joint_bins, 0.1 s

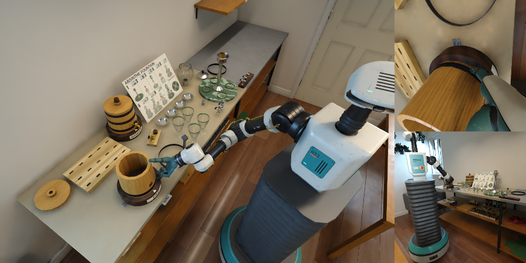R joints -7 39 111 -2 -61 -132, 471 -503 967, 87 -48 2, -2 -8 -100, 96, tips 6 -23 117, 27 143 97, 5 155 100, -10 43 56, -21 42 51. Torso joints 377. Base. Camera 688 74 1857, -44 -51 -74, -78 62 3

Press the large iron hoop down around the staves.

128 128 127 128 128 128 255 128 128 128 128 128 128 128 126 130 128 128 128 128 128 128 128 128 128 128
